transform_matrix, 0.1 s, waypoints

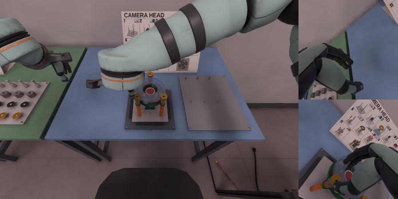R 405 51 182, 0 0 -100, 99 -10 0, 40, tips 13 12 104, 20 66 106, 5 65 105. L 446 284 204, 0 0 -100, -94 -34 0, 39, tips 13 -13 105, 20 -65 105, 5 -65 106. Base. Head 0 48. Camera 131 2 509, 58 0 -82, 0 -100 0
right matrix: 0.102 0.995 0.001 0.405 0.995 -0.102 -0.004 0.051 -0.003 0.001 -1.000 0.182; gripper: 0.040; thumb: 0.013 0.012 0.104; index: 0.020 0.066 0.106; middle: 0.005 0.065 0.105
left matrix: 0.343 -0.939 0.001 0.446 -0.939 -0.343 0.003 0.284 -0.002 -0.002 -1.000 0.204; gripper: 0.039; thumb: 0.013 -0.013 0.105; index: 0.020 -0.065 0.105; middle: 0.005 -0.065 0.106
base: 0.000 0.000 0.000
head: -0.001 0.839

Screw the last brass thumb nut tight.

right matrix: 0.090 0.996 -0.003 0.406 0.996 -0.090 -0.006 0.046 -0.006 -0.003 -1.000 0.192; gripper: 0.039; index: 0.019 0.066 0.107
left matrix: 0.343 -0.939 0.004 0.446 -0.939 -0.343 0.002 0.284 -0.001 -0.004 -1.000 0.204; gripper: 0.040; thumb: 0.013 -0.013 0.104; middle: 0.006 -0.065 0.106
head: -0.009 0.822
